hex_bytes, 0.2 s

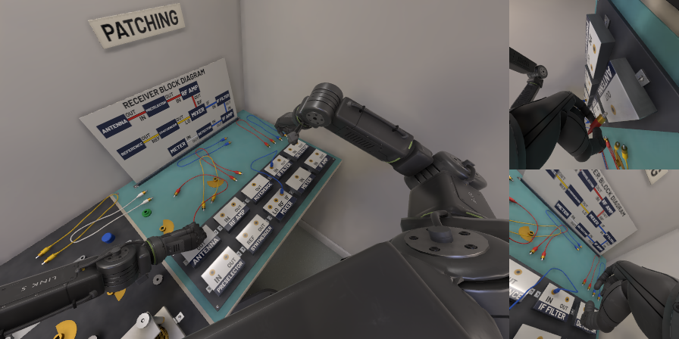R 102 400 446, 14 99 10, -60 0 80, 12, tips 15 22 91, 14 57 92, 5 37 62, -8 34 56, -18 32 50. L -174 541 211, 8 57 82, -100 0 10, 1, tips 16 -28 90, 16 -47 90, 5 -38 53, -9 -36 47, -19 -35 43. Base. Head -22 51. Camera 1453, 0 78 63, 100 0 0

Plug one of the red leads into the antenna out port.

800800800800800800D6A80080080080080080080080080080080080080080080083B8028167FB80B7FCFFF800800800800800800800800800800800800800800800800800800800800
